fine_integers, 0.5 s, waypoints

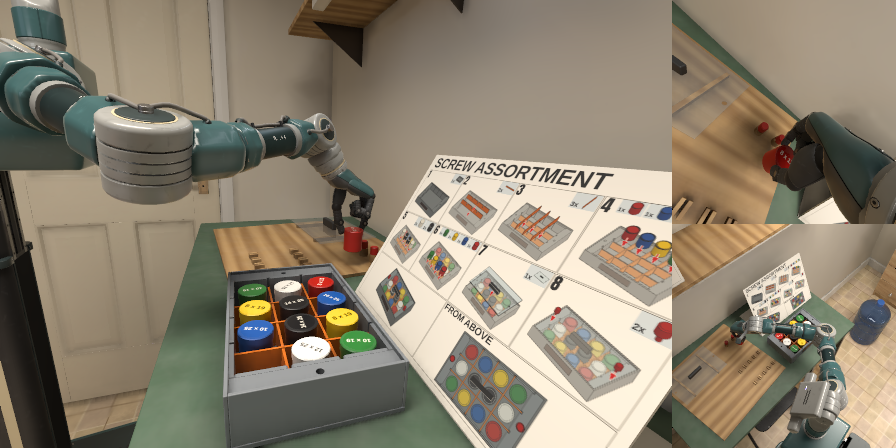R 620 -257 976, -2 -1 -100, 100 0 -2, 19, tips 15 23 124, 15 71 125, 7 44 68, -10 40 60, -21 40 55. Base. Camera 284 -881 1162, 42 88 -25, 91 -42 3
62011,-25738,97581,-22163,-22136,307,1950,1502,2306,12439,1451,7148,12527,673,4364,6780,-988,4002,6040,-2127,3981,5489,0,0,0

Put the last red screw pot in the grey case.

54930,-33999,100987,-24640,-19343,278,479,1698,4401,11839,1748,5046,11967,674,4420,6289,-988,4102,5746,-2153,4148,5127,-1,0,-4
